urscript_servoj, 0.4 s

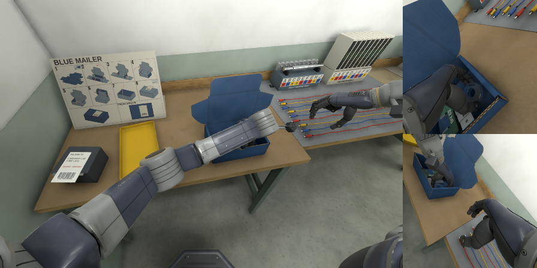R joints 63 72 -46 60 89 -93 -57, 537 -436 1003, 9 10 -99, 68 72 14, 57, tips 15 11 124, 24 83 125, 7 83 125, -10 40 66, -22 39 60. L joints -28 66 -53 48 15 -79 62, 554 -196 873, 0 0 -100, -100 5 0, 47, tips 16 -11 124, 24 -73 125, 7 -75 125, -10 -43 56, -22 -42 51. Torso joints 545. Base. Head 0 48. Camera 113 -3 1405, 67 0 -75, 0 -100 0
servoj([1.1051, 1.2504, -0.7957, 1.0419, 1.5547, -1.6178, -1.0014]) # right
rq_move(104) # right
set_thumb([0.015, 0.011, 0.124]) # right
set_index([0.024, 0.083, 0.125]) # right
set_middle([0.007, 0.083, 0.125]) # right
set_ring([-0.010, 0.040, 0.066]) # right
set_little([-0.022, 0.039, 0.060]) # right
servoj([-0.4815, 1.1449, -0.9323, 0.8377, 0.2591, -1.3866, 1.0890]) # left
rq_move(129) # left
set_thumb([0.016, -0.011, 0.124]) # left
set_index([0.024, -0.073, 0.125]) # left
set_middle([0.007, -0.075, 0.125]) # left
set_ring([-0.010, -0.043, 0.056]) # left
set_little([-0.022, -0.042, 0.051]) # left
set_torso([0.545])
set_base([0.000, 0.000, 0.0000])
set_head([-0.0006, 0.8386])

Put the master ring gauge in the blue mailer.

set_thumb([0.015, 0.010, 0.124]) # right
set_little([-0.021, 0.039, 0.060]) # right
servoj([-0.4787, 1.1416, -0.9323, 0.8526, 0.2576, -1.3970, 1.0920]) # left
rq_move(115) # left
set_thumb([0.016, -0.008, 0.124]) # left
set_index([0.024, -0.076, 0.126]) # left
set_middle([0.006, -0.078, 0.125]) # left
set_ring([-0.011, -0.042, 0.057]) # left
set_little([-0.021, -0.042, 0.051]) # left
set_base([0.000, 0.000, 0.0001])
set_head([-0.0014, 0.8362])
